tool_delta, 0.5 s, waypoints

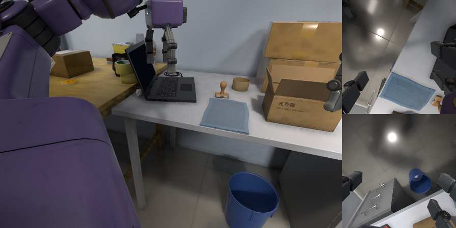R 273 108 150, 0 100 0, -42 0 91, 128. L -20 125 507, 0 100 0, -32 0 95, 120. Camera 325, 0 50 87, 100 0 0

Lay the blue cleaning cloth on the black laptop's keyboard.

R500500500 L406452540501500540438
